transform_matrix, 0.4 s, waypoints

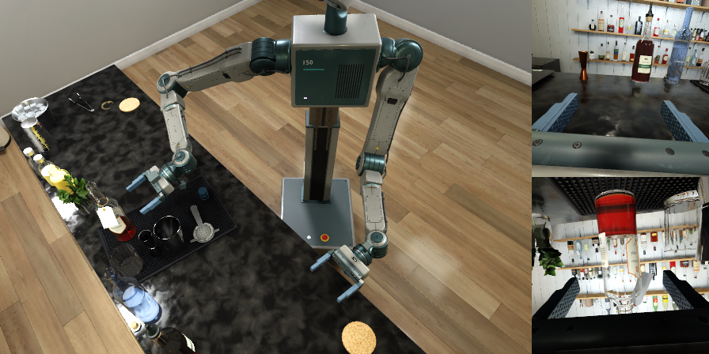R 520 -673 150, 62 -74 -25, 77 64 1, 110. L 773 -25 101, 63 -77 0, -77 -63 0, 110. Camera 1189 -121 1168, -60 -9 -79, -6 100 -6
right matrix: -0.158 0.767 0.622 0.520 0.198 0.642 -0.741 -0.673 -0.967 0.006 -0.254 0.150; gripper: 0.110
left matrix: -0.004 -0.773 0.635 0.773 -0.001 -0.635 -0.773 -0.025 1.000 -0.004 0.002 0.101; gripper: 0.110

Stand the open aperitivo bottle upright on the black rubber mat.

done
